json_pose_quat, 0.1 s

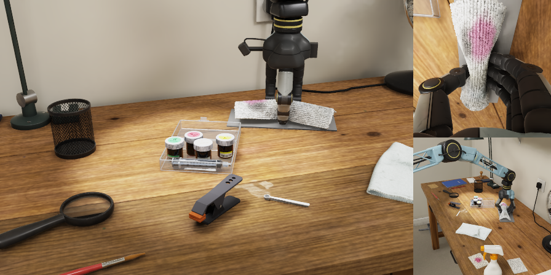R 952 190 31, 2 0 -100, 92 -38 2, 30, tips 0 -33 176, 30 21 178, 0 21 178, -30 21 178. Camera 27 599 419, 88 -22 -42, -25 -97 -2
{"arm": {"position": [0.952, 0.190, 0.031], "rotation": [0.006, 0.831, 0.556, 0.008], "gripper": 0.030, "thumb": [0.000, -0.033, 0.176], "index": [0.030, 0.021, 0.178], "middle": [0.000, 0.021, 0.178], "ring": [-0.030, 0.021, 0.178]}}

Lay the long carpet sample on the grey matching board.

{"arm": {"position": [0.952, 0.191, 0.031], "rotation": [0.007, 0.831, 0.557, 0.009], "gripper": 0.032, "thumb": [0.000, -0.034, 0.176], "index": [0.030, 0.022, 0.178], "middle": [0.000, 0.023, 0.178], "ring": [-0.030, 0.022, 0.178]}}
